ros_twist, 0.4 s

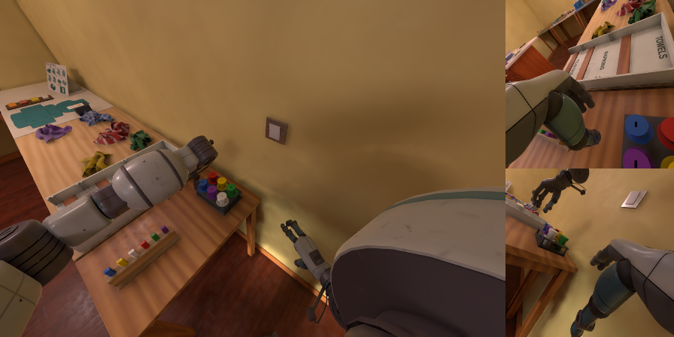R 280 -307 75, 57 -10 -81, 80 -14 58, 119, tips 21 -14 152, 30 130 154, 6 130 154. L 699 -47 161, 2 0 -100, -57 -82 -1, 49, tips 21 -24 153, 34 -93 155, 9 -93 155. Camera 135 -42 742, 61 -37 -70, -52 -85 0

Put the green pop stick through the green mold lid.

right_twist: {linear: {x: 0.002, y: -0.001, z: 0.000}, angular: {x: 0.00, y: 0.00, z: 0.00}}
right_gripper: {position: 0.119}
right_thumb: {thumb_x: 0.000, thumb_y: 0.000, thumb_z: 0.000}
right_index: {index_x: 0.000, index_y: 0.000, index_z: 0.000}
right_middle: {middle_x: 0.000, middle_y: 0.000, middle_z: 0.000}
left_twist: {linear: {x: -0.062, y: 0.111, z: 0.041}, angular: {x: 0.00, y: 0.01, z: 0.02}}
left_gripper: {position: 0.050}
left_thumb: {thumb_x: 0.000, thumb_y: 0.000, thumb_z: 0.000}
left_index: {index_x: 0.000, index_y: 0.000, index_z: 0.000}
left_middle: {middle_x: 0.000, middle_y: 0.000, middle_z: 0.000}
